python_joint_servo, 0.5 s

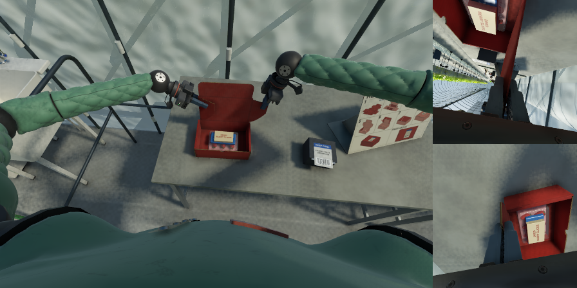R joints 70 49 -90 110 78 -70 -29, 693 -167 202, -2 20 -98, -100 0 2, 2. L joints 53 50 -78 103 121 -43 -72, 692 85 198, -7 -87 -50, 100 -7 -2, 7. Torso joints 910. Base. Head 3 60. Camera 132 4 832, 50 3 -87, 6 -100 0
right.servo_j([1.214, 0.860, -1.567, 1.923, 1.368, -1.227, -0.504])
right.gripper.move(0.002)
left.servo_j([0.933, 0.871, -1.369, 1.790, 2.119, -0.744, -1.263])
left.gripper.move(0.007)
torso.move(0.910)
base.move(0.000, 0.000, 0.000)
head.move(0.056, 1.042)

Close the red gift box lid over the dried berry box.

right.servo_j([1.151, 0.877, -1.526, 2.041, 1.160, -1.251, 0.256])
right.gripper.move(0.000)
left.servo_j([0.932, 0.871, -1.369, 1.790, 2.119, -0.744, -1.264])
left.gripper.move(0.000)
head.move(0.054, 1.041)
